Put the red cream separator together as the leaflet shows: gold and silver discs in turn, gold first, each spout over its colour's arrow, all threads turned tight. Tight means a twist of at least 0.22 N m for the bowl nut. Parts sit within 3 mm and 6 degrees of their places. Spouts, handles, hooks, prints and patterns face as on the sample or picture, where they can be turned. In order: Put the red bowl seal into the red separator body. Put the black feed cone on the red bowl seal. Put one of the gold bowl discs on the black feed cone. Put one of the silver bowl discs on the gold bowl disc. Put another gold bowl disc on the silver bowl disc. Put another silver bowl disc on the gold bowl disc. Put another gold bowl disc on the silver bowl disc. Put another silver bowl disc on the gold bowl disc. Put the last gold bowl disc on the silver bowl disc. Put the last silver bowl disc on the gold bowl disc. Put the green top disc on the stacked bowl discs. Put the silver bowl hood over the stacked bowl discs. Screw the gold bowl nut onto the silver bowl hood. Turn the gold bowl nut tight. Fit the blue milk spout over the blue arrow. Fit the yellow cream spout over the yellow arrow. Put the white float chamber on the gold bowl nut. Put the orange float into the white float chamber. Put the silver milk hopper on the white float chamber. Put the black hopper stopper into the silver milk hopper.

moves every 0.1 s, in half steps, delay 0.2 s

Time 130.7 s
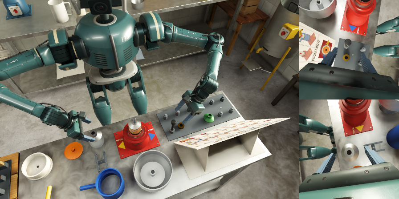C554 R431703356547587517535499406092e339633372 L539700374453587483466500594070e582652457

L602528531
L598528530
L594526530
L578522524
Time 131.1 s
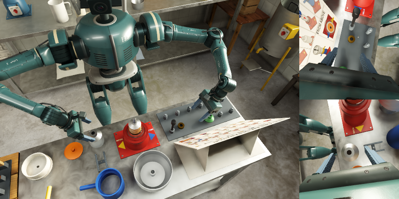C554 R431703356547587517535499406092e339633372 L565707381453587483465500594070e582651465

L552514516
L528508509
hold
hold
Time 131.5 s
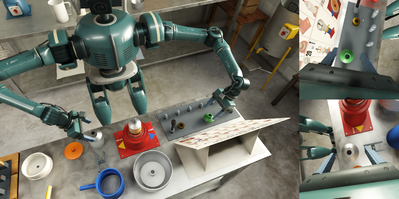C554 R431703356547587517535499406092e339633372 L579711386453587483465500594070e582651466

L501500498
hold
hold
L500514500
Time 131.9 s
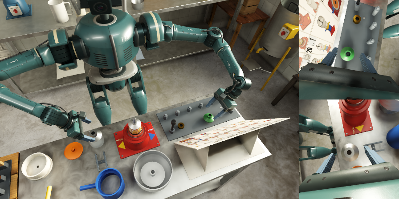C554 R431703356547587517535499406092e339633372 L580711386453587483465500594070e582651466

L498532499
L497546501
L498554499
L499544502e500508490
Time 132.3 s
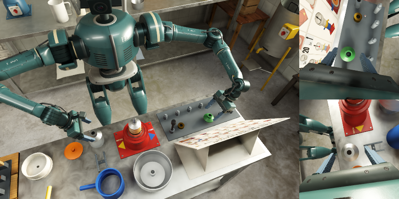C554 R431703356547587517535499406092e339633372 L580716386454587483465500594070e582652465

L500528500500500500475
L500514500
L499508502
hold
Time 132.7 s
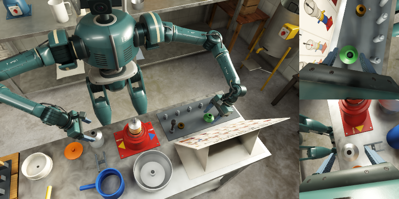C554 R431703356547587517535499406092e339633372 L580724386453587483465500594057e581655463

hold
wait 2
L500488500
L500472500
L497454498
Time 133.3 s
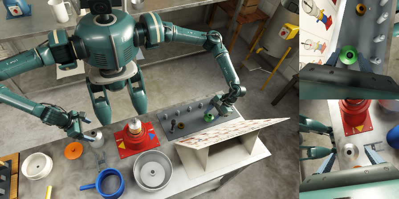C554 R431703356547587517535499406092e339633372 L580724386453587483465500594054e582655463

L489442495
L467436488
L441438480
L424446477
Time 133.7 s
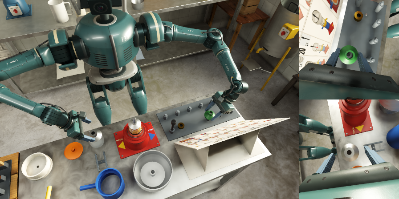C554 R431703356547587517535499406092e339633372 L579715385454587483465500594054e582652465

L416452474
L411456471
L408460472499500502500
L410462473
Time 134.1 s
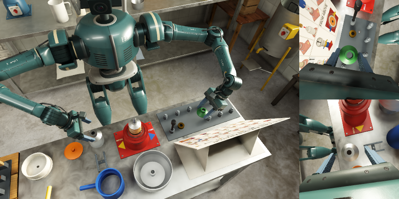C554 R431703356547587517535499406092e339633372 L561702380454587483466500594054e582650464

L410462473
L410464473e499498456
L411464471
L411462471
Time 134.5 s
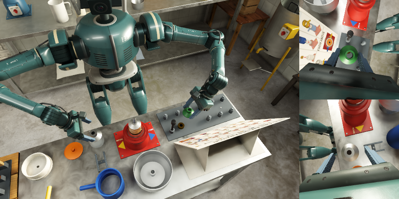C554 R431703356547587517535499406092e339633372 L543694375453587483466500594054e582651458

L410462473
L410460473
L410462473
L410462473
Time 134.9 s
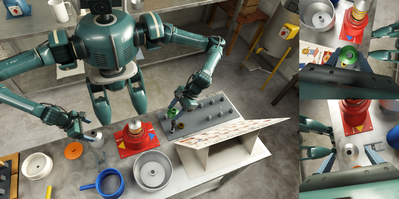C554 R431703356547587517535499406092e339633372 L523686369453587483466500594054e581651445

L408462472
L408464472
L413466472
L416474474e460482434
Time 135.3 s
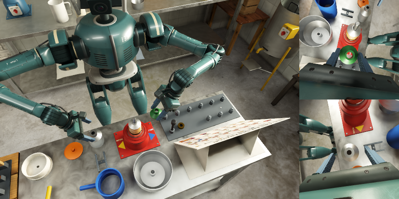C554 R431703356547587517535499406092e339633372 L500677362453587484466499594054e572649423

L425486478497498501500
L450500485
L476510493
L492510497
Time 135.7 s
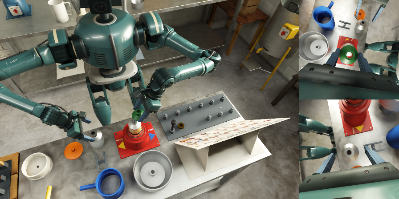C554 R431703356547587517535499406092e339633372 L484672358453587483465500594054e565646412

L498504499
hold
hold
R502510504502500501500 L502510501500502500500
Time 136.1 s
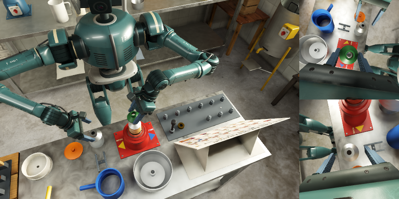C554 R431703356547587517535499406092e339633372 L480674356453587482465500594054e564647410

R506524506e506512492 L501522503
R504540505e510522490 L499532502
R502550501e511520488 L500538500
R500552500 L500542500
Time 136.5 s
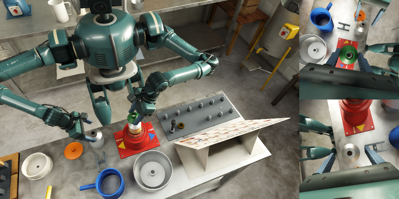C554 R432707357547587518535500406092e339634371 L481677357453587483466500594054e564649411

R500550500 L500542500
R500536500 L498534499
R498524499500500500470 L500524500
R498514499
